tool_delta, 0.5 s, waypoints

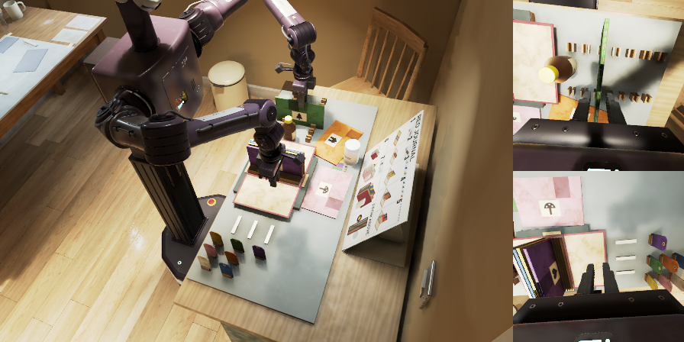R -47 987 724, 0 100 0, -37 0 -93, 14. L 69 1046 1131, -1 100 -2, 36 2 93, 26. Base. Camera 1185, -8 79 61, 99 10 0

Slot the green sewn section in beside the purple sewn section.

R500500500 L500500500500500500474 B500500500
